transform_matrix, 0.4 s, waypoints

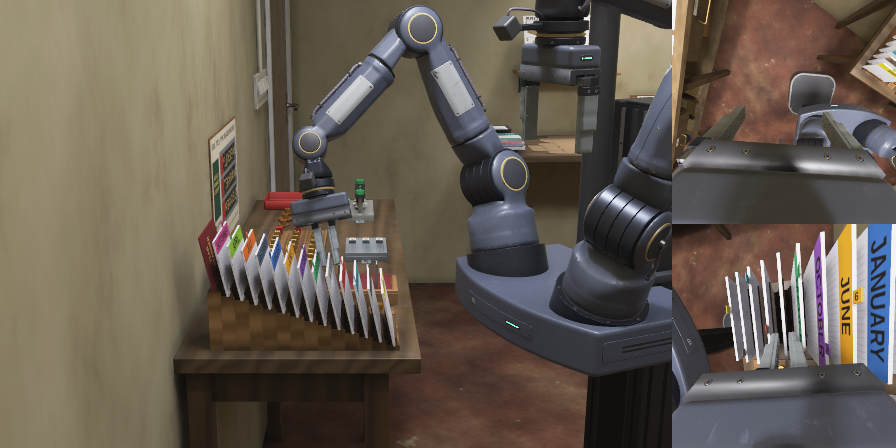R 431 -184 146, -3 39 -92, 90 -38 -19, 13. L 303 327 443, 0 0 -100, 0 -100 0, 110. Base. Camera 981 1258 619, -35 -90 -25, -93 37 -1
right matrix: 0.425 0.905 -0.025 0.431 0.839 -0.383 0.386 -0.184 0.340 -0.186 -0.922 0.146; gripper: 0.013
left matrix: 1.000 0.000 -0.002 0.303 0.000 -1.000 -0.001 0.327 -0.002 0.001 -1.000 0.443; gripper: 0.110
base: 0.000 0.000 0.000

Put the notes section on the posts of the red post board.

right matrix: 0.425 0.905 -0.026 0.431 0.839 -0.383 0.386 -0.184 0.340 -0.186 -0.922 0.146; gripper: 0.000
left matrix: 1.000 0.000 -0.001 0.303 0.000 -1.000 -0.001 0.327 -0.001 0.001 -1.000 0.443
